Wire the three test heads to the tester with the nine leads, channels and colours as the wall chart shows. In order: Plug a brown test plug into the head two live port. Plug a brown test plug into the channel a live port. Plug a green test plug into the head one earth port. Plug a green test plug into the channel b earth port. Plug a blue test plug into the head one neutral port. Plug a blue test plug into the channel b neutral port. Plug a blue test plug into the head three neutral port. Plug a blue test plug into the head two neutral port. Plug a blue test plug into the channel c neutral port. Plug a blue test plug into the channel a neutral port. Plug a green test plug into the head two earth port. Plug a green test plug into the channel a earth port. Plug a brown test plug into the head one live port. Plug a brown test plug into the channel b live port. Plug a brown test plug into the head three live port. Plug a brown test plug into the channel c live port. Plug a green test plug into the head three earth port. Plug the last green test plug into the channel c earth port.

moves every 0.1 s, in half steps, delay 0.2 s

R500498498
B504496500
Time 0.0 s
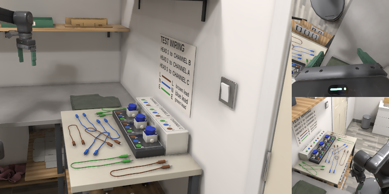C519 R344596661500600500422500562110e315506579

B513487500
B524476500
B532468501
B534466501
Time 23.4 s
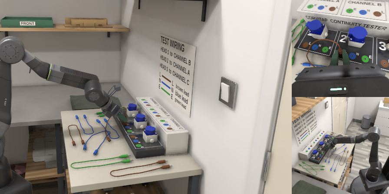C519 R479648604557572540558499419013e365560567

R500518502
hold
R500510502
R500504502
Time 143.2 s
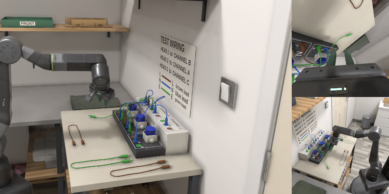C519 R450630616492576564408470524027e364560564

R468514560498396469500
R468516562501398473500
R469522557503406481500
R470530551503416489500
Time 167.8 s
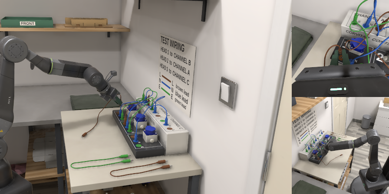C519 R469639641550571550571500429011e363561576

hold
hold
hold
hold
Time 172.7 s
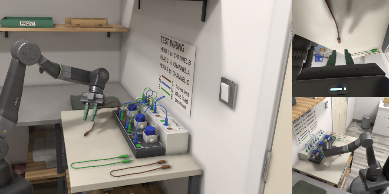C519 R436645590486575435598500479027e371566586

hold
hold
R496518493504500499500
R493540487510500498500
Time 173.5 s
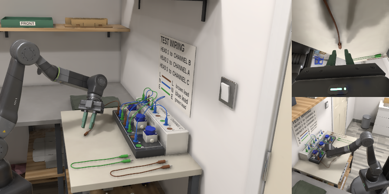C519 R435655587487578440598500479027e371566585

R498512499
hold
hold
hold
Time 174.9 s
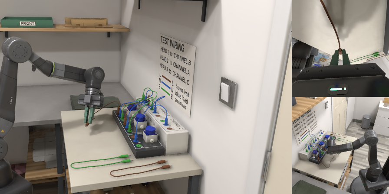C519 R437645588495588453596492475012e365562579

R564398500551520456500
R579408503549522459500
R592418504548522461500
R602430503548522461500
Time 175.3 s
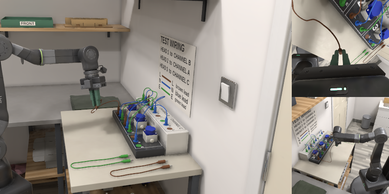C519 R449623589521597487586475456012e352558566

R608436502546522463500
R612442503545522466500
R616448503542522469500
R620458502540520471500
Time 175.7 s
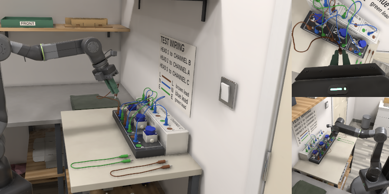C519 R472607589546587514570474433012e353558563

R620472502539518474500
R614506504534516481500
R604542504530516488500
R587576509524514496500
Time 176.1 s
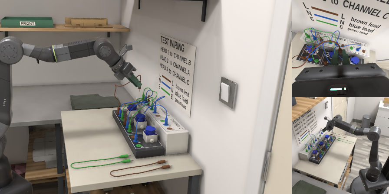C519 R498599590565570529554484418012e365560565

R566592514517510502500
R547582515512506505500
R531562515507504504500
R515538511
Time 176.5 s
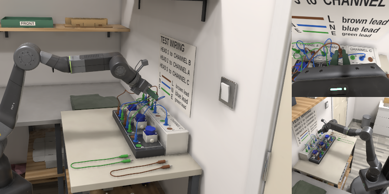C519 R516615592569564534546497411012e381566567

R503522505
R498510500
hold
hold
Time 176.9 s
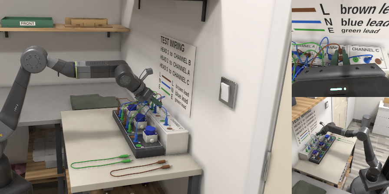C519 R520623593569564534545500411012e387569568

R498498500
hold
hold
hold
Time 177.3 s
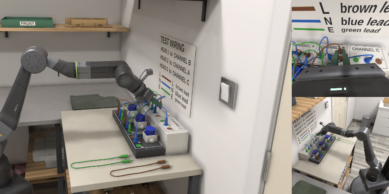C519 R520623593569564534545499411012e388570569

hold
hold
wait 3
R489512497502500500500
R483524496504500499500
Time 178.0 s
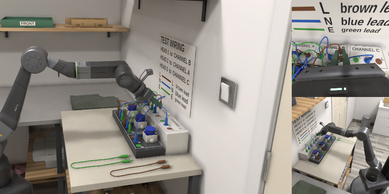C519 R520623594569564534545499411012e388570569

R487524497
R494518500
R498518499
R498516499
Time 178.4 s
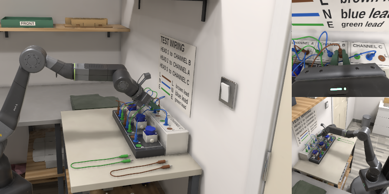C519 R518628593569563535545501411012e386569568

R498508500
R498506500
hold
hold
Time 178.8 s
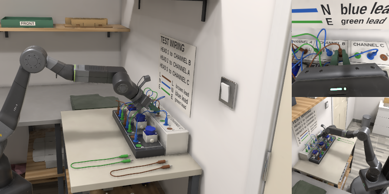C519 R518630593569563536545501411012e387569568

R498520500499500502500
R498536500497500505500
R498532500
hold
hold
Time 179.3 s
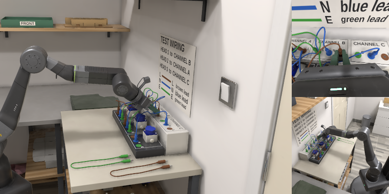C519 R518633593569563535545500411012e388569568

hold
R498510500
R498502500497500505512
R498500500
hold
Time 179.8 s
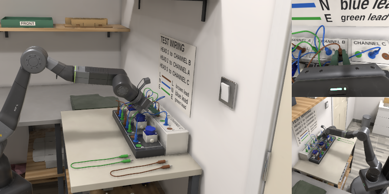C519 R518633593569563535545500411012e388570568

hold
R496496501
R484484496
R472472487
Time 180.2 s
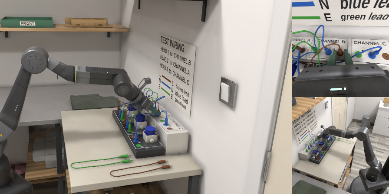C519 R518633593568564535545500411024e388570568

R457456478497496497500
R448444472492492494503
R440438468478482487500
R438438466464470478500
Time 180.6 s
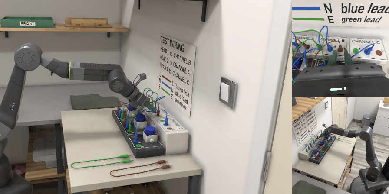C519 R511626590569564535547498412024e382567567

R436438460453460471500
R436440452444454467500
R444450440434450467500
R455464427428450469500
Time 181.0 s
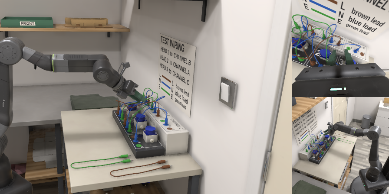C519 R498613581572561534563464431027e366560562

R478490415425450472500
R500514409422448477500
R515528412423446480500
R522532416423444480500
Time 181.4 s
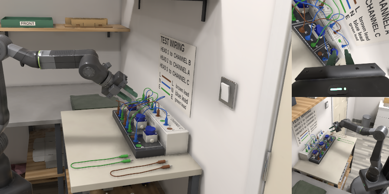C519 R491608564574561528566426488027e355558558

R524536417423440482500
R527540419424438484500
R532544422426438486500
R537548427431438487500
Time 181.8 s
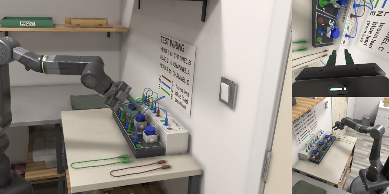C519 R496615546572566523545431556027e363559555

R543554433435436488500
R550560444439436489500
R554566461448440490500
R552568477457448492500
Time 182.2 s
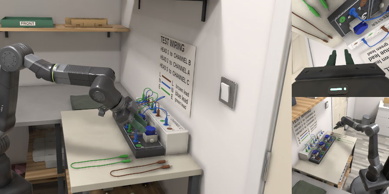C519 R505627530568570522502469595027e377564550

R537564491468460496500
R520554499479470499500
R514536505490484501500
R516520506
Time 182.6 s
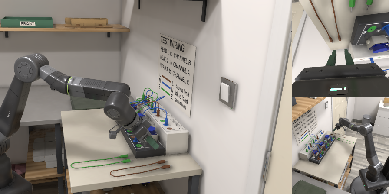C519 R515641525562574524466497594027e393573545

R512508505
R507504504
hold
hold
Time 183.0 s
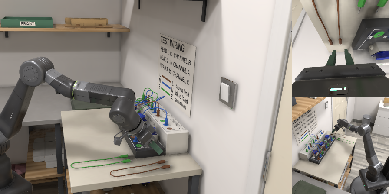C519 R518646526561575525462500593027e398576544

hold
R508518506498500500500
R517538510
R517550510
